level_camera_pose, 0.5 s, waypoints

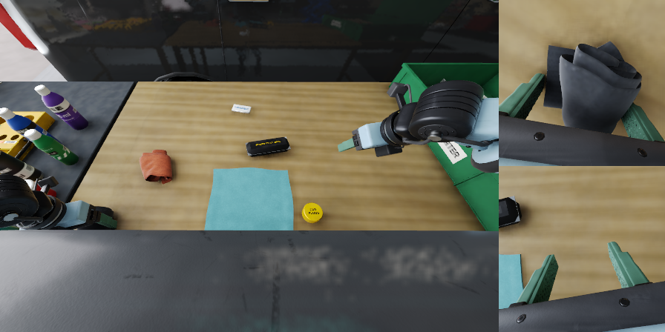R 288 379 304, -7 91 42, 98 -1 17, 65. L -428 503 113, 0 100 -1, 97 0 25, 92. Base. Head 0 58. Camera 519, 0 85 53, 100 0 0
R572595326493591542598499517065 L393626278500600499597500525092 B500500500 E500500

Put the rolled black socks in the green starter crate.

L392625278500600499597500525084
